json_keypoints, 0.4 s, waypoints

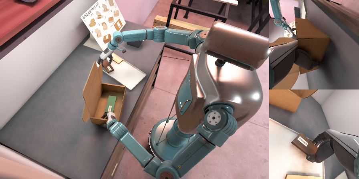R 656 -271 32, 3 -4 -100, 78 62 0, 44, tips 15 17 124, 21 76 125, 4 77 125. L 581 173 22, 65 3 -76, -3 100 2, 4, tips 15 -33 124, 22 -51 125, 5 -52 125. Base. Camera 397 540 957, 2 -56 -83, -99 -12 5
{"right": {"points": [651.5, -266.3, 151.8, 630.4, -291.3, 31.9, 680.8, -251.3, 32.0], "thumb": [14.8, 17.4, 124.3], "index": [21.4, 76.4, 125.2], "middle": [3.9, 77.1, 125.2]}, "left": {"points": [502.4, 169.0, 113.1, 580.6, 185.0, 22.7, 581.4, 161.1, 22.2], "thumb": [14.8, -32.8, 123.9], "index": [21.5, -50.8, 125.4], "middle": [4.8, -52.4, 124.9]}, "base": [0.0, 0.0, 0.000]}

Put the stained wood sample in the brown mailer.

{"right": {"points": [640.8, -255.9, 213.1, 625.5, -276.3, 93.2, 664.5, -245.3, 93.3], "thumb": [17.5, 43.7, 118.2], "index": [21.1, 59.7, 122.2], "middle": [3.9, 66.5, 123.2]}, "left": {"points": [502.2, 169.0, 112.0, 580.9, 183.2, 21.9, 581.5, 163.2, 21.5], "thumb": [17.8, -59.7, 112.9], "index": [19.1, -32.7, 116.4], "middle": [4.3, -47.3, 122.4]}}
